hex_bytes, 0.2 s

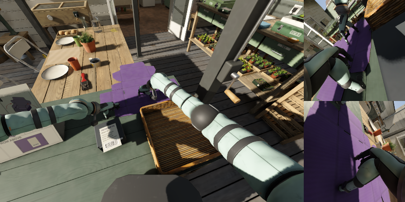R -44 561 495, 7 98 16, -93 0 37, 53, tips 14 -6 104, 15 84 106, 5 36 63. L -213 558 359, 18 98 8, -63 17 -76, 28, tips 13 -11 91, 13 -67 91, 5 -36 62. Base. Head 0 45. Camera 577, 0 78 63, 100 0 0

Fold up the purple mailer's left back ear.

7BC79A7B084E80294A54F7EE7D48037F08227F68008008008058027FA800800800A6A800800800800800800800800800800800800800800
